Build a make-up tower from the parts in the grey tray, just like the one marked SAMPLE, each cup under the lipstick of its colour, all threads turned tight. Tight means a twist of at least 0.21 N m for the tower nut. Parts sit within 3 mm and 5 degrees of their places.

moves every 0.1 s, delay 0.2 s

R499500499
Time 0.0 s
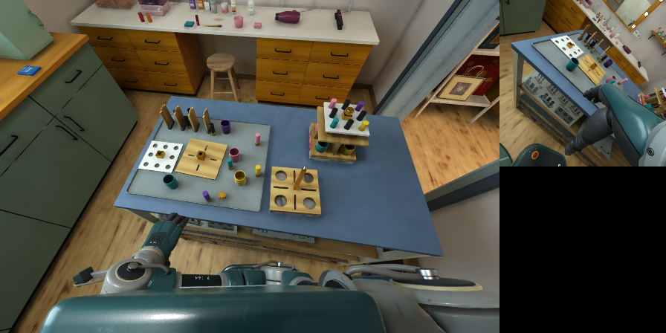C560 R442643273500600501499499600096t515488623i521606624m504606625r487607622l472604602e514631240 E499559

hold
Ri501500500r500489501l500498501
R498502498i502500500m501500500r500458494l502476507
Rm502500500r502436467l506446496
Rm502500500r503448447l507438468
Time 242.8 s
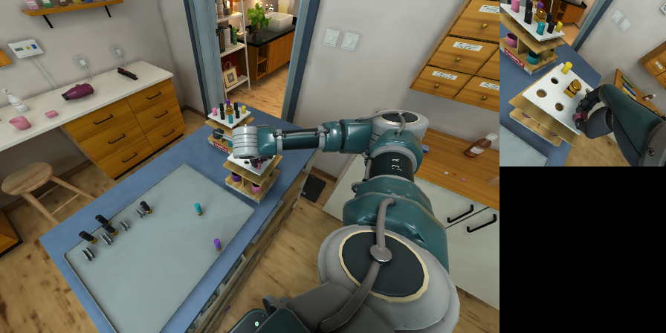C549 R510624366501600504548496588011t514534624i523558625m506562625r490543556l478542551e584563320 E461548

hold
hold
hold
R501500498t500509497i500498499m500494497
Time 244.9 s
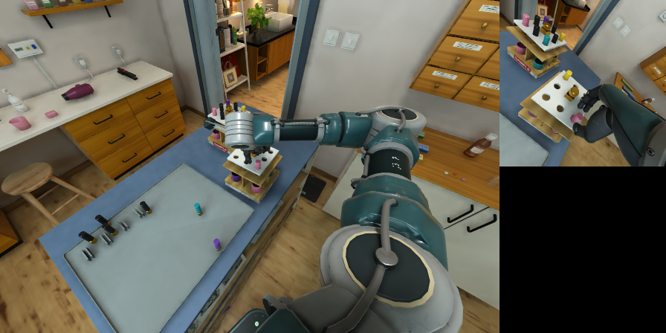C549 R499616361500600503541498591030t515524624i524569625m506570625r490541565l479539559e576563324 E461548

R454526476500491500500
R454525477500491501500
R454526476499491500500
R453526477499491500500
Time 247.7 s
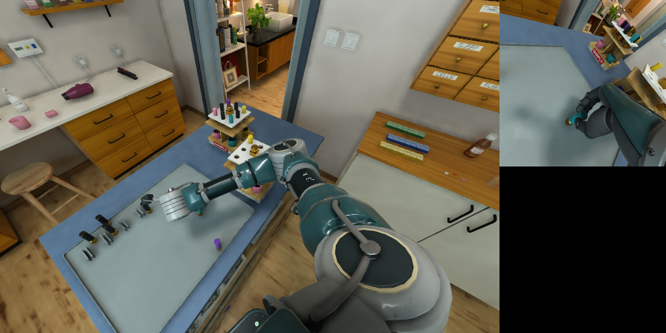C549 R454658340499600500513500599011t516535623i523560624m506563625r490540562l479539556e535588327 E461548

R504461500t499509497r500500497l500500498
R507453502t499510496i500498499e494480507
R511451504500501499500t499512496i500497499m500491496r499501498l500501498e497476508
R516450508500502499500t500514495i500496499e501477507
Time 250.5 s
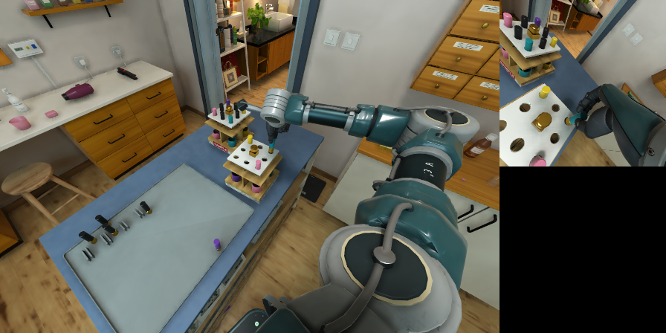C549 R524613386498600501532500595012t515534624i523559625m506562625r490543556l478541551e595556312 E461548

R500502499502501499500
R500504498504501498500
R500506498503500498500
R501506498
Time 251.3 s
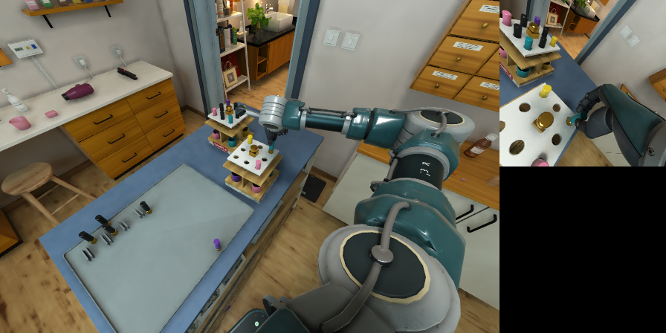C549 R524616386500600504533496594012t515534624i523559625m506562625r490543556l478541551e594557312 E461548

R502506498
R501506498
R501506498
R501506498
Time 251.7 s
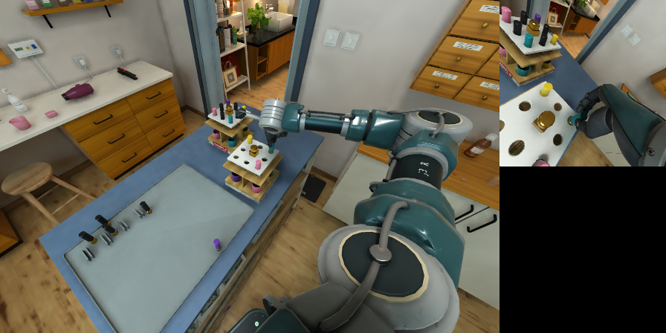C549 R524619386500600504533496594012t515534624i523559625m506562625r490543556l478541551e594558313 E461548

R501506498
R501506498
R501506498
R501506498
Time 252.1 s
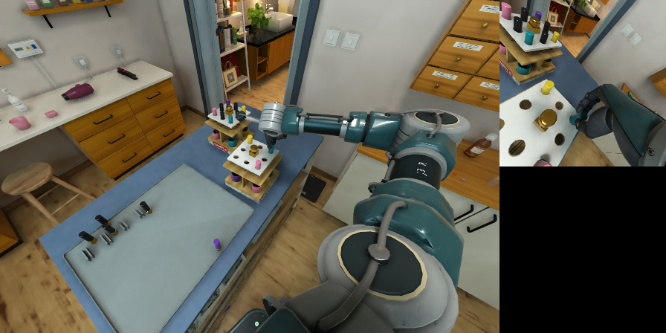C549 R524622386500600504533496594012t515534624i523559625m506562625r490543556l478541551e593558313 E461548

R501506498
R501506498
R501506498
R501504498
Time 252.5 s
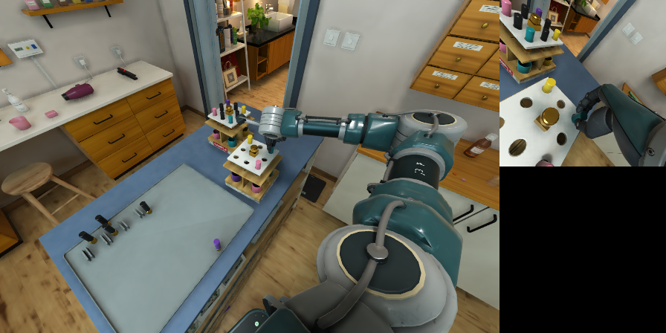C549 R524624386501600504533496594012t515534624i523559625m506562625r490543556l478541551e593559313 E461548

hold
Rt499513496m500490496
Rt500515495i499497499m500489495
R500500497t500517494i499496498m499488495
R501500498
hold
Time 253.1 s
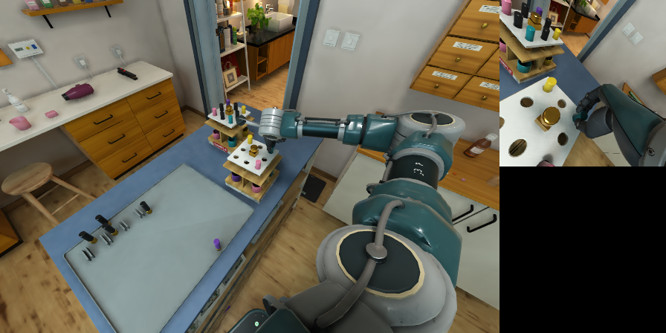C549 R524624386501600504533496594011t515534624i523558624m506562625r490543556l478541551e593559313 E461548

R501500498
hold
hold
Rt500513496m500490496
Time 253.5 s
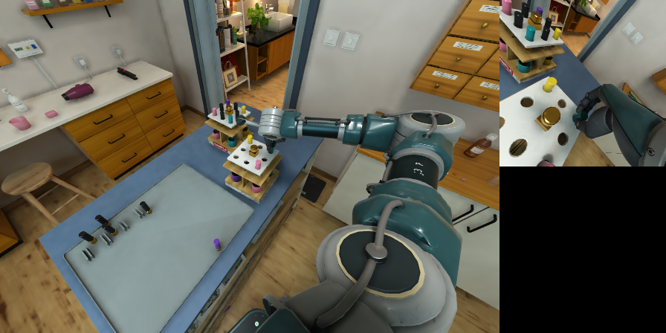C549 R524624386501600504533496594011t515535624i523558624m505562625r490543556l478541551e593559313 E461548

R501499498t500505499i500499500m500496499
Rt500499500i500501500m500501500
Rt500499500
Rt500499500i500502500m500502500
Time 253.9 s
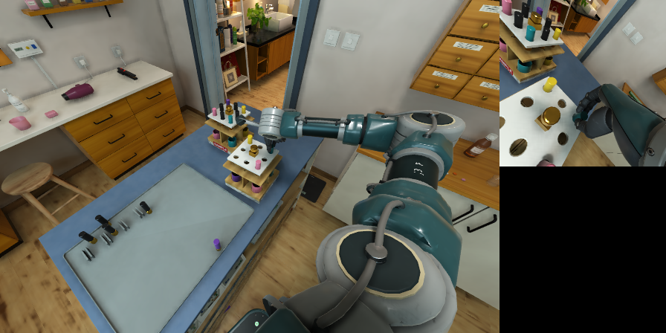C549 R524624386501600504533496594014t515533624i523559624m505564625r490543556l478541551e593559313 E461548

Rt500498500i500503500m500502500
Rt500494500i500506501m500505500r500500501l500500501
Rt500493500i500508501m500506500r500497503l500499503
R502500499t500494500m501504500r500497504l501497504
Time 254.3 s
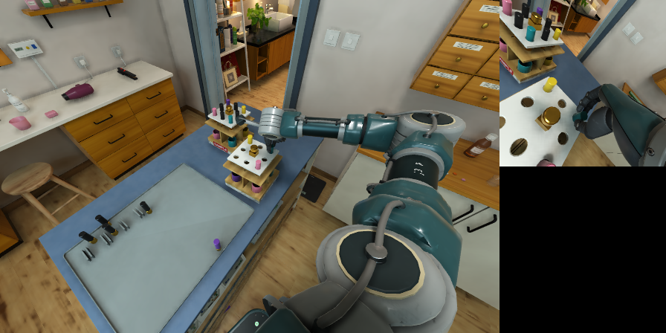C549 R524624386500600504533496594022t515529624i523564625m505567625r490543557l478541551e593559313 E461548

Rm501501500r500500505l501498505
Rt500498500r500500504l500499503
Ri501501500l500500502
Rr500500502l500500502
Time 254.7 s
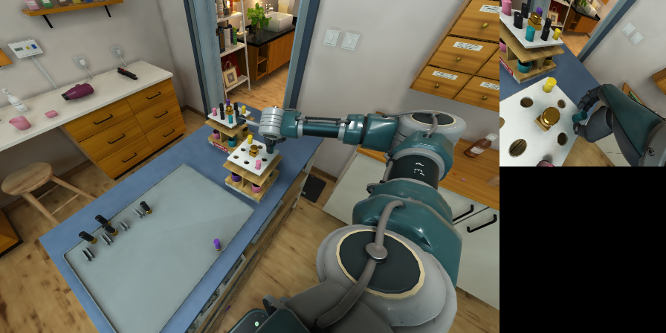C549 R524624386500600504533496594030t515525624i523569625m506570625r490541562l479539556e593559313 E461548

Rr500500502
R502496498r500500502l501500502
R501488498r500500502l501500502
R497478498500499500500
R491469497500495500500r500499501
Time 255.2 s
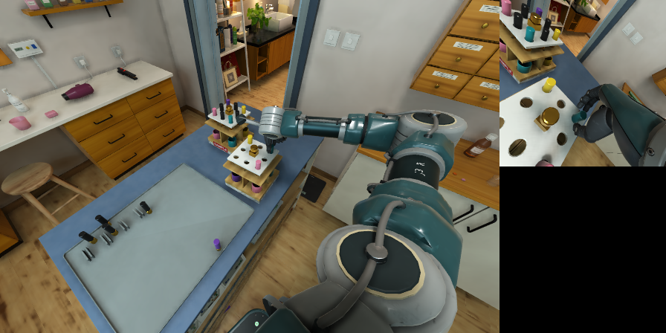C549 R524621386500600504533496594031t515524624i524569625m506570625r490541565l479539559e593558313 E461548

R479474494500489500500
R466488492500483500500
R455503490500479500500
R453509490500477500500
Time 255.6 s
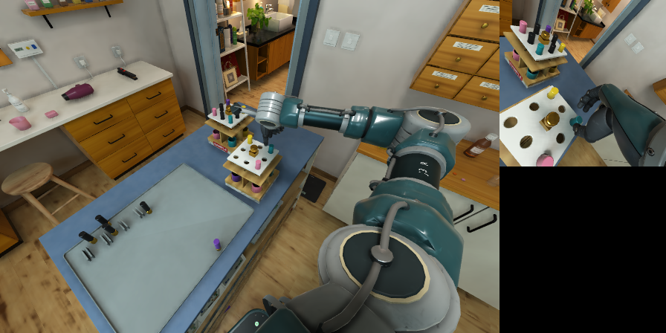C549 R515612385500600504519496598031t515524624i524569625m506570625r490540566l479539560e591558314 E461548

R453511489500477500500
R454511488500477500500e455516526
R455511487500477500500
R456510488500477500500
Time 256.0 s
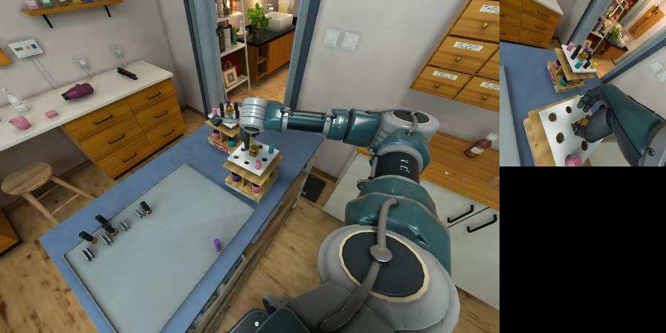C549 R496617381500600503486497599031t515524624i524569625m506570625r490540566l479539560e584562320 E461548

R459511486500477500500
R462511483499477501500
R467511480499477501500
R472511478500477500500
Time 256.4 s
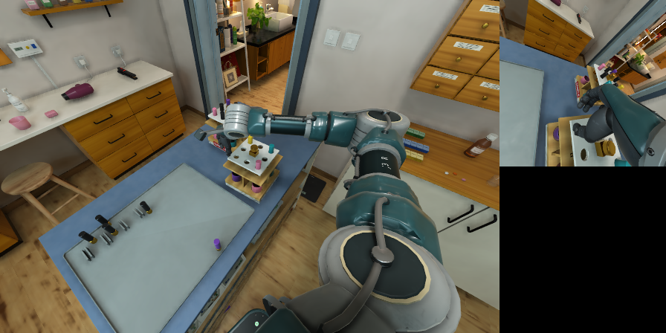C549 R478621376499600503454497589031t515524624i524569625m506570625r490540566l479539560e576565324 E461548

R477511475500477500500
R481511472499477500500e469508511
R485512469499477500500
R489511466500477500500
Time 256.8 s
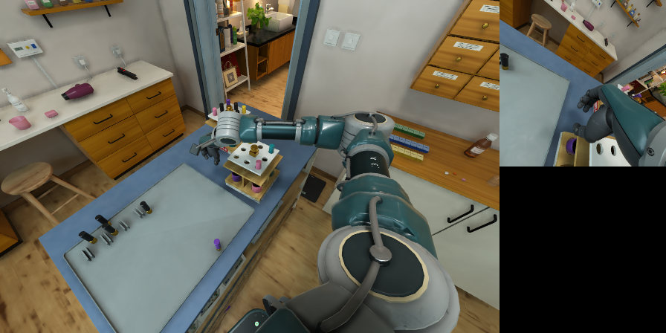C549 R466626365499600502424498566031t515524624i524569625m506570625r490540566l479539560e572567325 E461548

R494512463500477500500
R500511461499477500500
R504512457499477500500
R508512455499477499500
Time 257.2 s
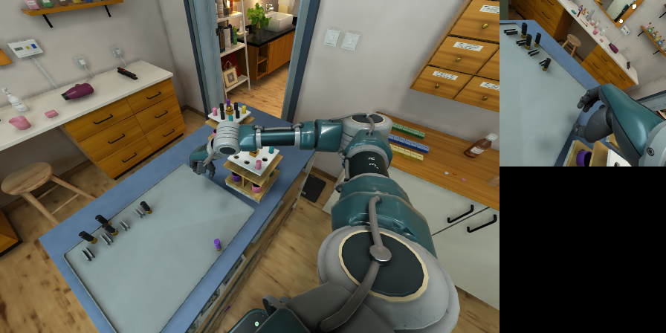C549 R464630351498600501407498537031t515524624i524569625m506570625r490540566l479539560e573567325 E461548

R512512453499477499500
R514512451499477499500
R516512450500477499500
R516512449500477499500e488506505
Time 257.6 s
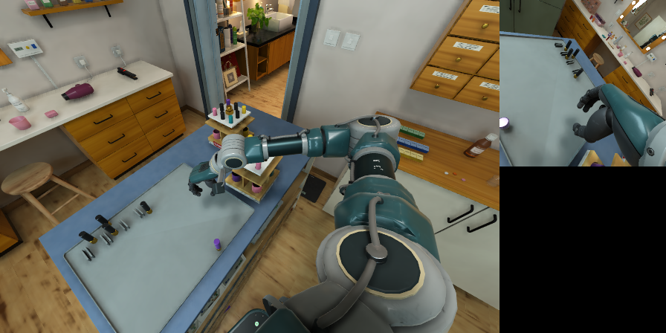C549 R467634335499600501400499509031t515524624i524569625m506570625r490540566l479539560e578568323 E461548

R516514450499477499500
R515516451499477499500
R513523456500480499500
R510530467500485499500
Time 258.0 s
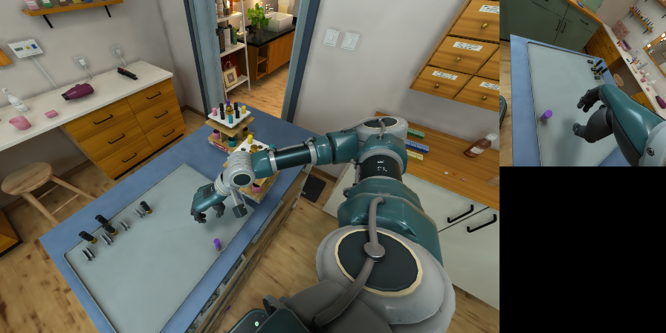C549 R473639315499600500403499475031t515524624i524569625m506570625r490540566l479539560e580568321 E461548

R506531480500491499500
R504525490
R502516494
R501508496
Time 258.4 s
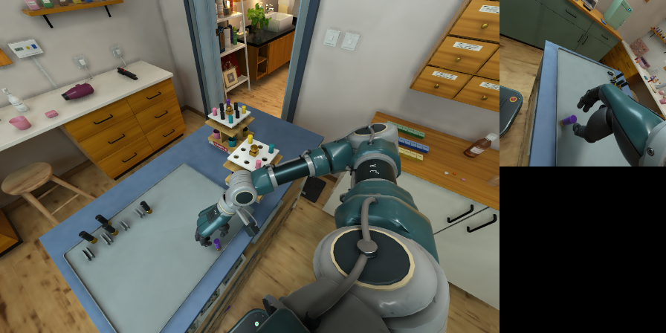C549 R476650306500600500408500461031t515524624i524569625m506570625r490540566l479539560e578573321 E461548

hold
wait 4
R500501498
hold
R500502497
